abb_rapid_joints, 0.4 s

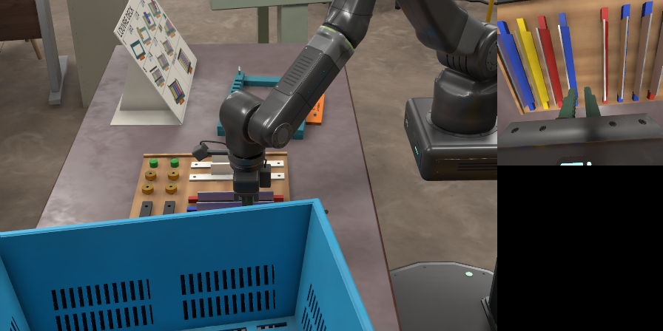R joints -41 57 70 0 53 42, 551 338 96, 0 0 -100, -2 -100 0, 14. Torso joints 481. Base. Camera 516 1531 951, 2 -85 -53, -100 -1 -2
MoveAbsJ [-40.9,56.9,70.2,-0.4,52.6,42.1], vmax, fine, tool0;
g_MoveTo 14.2;
Set_torso [481.2];
Set_base [0.0,0.0,0.0];

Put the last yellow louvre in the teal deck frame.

MoveAbsJ [-46.0,63.3,57.2,-0.1,59.2,46.3], vmax, fine, tool0;
Set_base [-0.2,0.0,0.0];
